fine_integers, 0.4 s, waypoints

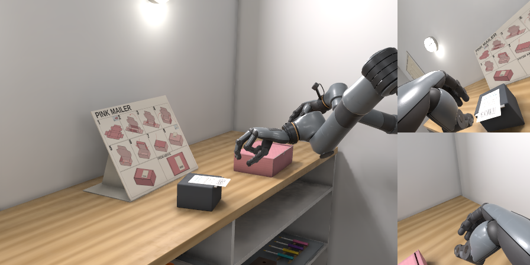R 581 -208 998, 56 37 -74, 55 -83 0, 18, tips 17 29 124, 25 64 125, 6 64 124, -14 64 121. L 488 430 1005, 45 35 -82, -65 -50 -57, 24, tips 16 -27 123, 25 -67 125, 6 -67 125, -13 -40 67. Base. Camera -142 1747 1406, 50 -84 -22, -85 -52 2
58063,-20799,99762,-26352,-7954,-10219,1843,1655,2914,12358,2507,6430,12492,560,6384,12450,-1409,6389,12069,48810,43039,100476,-23133,11317,-3538,2389,1648,-2678,12326,2535,-6715,12470,560,-6721,12456,-1310,-4019,6652,0,0,0

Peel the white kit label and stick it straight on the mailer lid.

58056,-20799,99772,-26350,-7953,-10219,1830,1651,2923,12358,2497,6467,12498,560,6388,12447,-1426,6351,12086,50129,43946,93723,-19690,9745,-5223,2334,1652,-2652,12329,2510,-6727,12494,560,-6660,12398,-1312,-4018,6663,-3,0,3
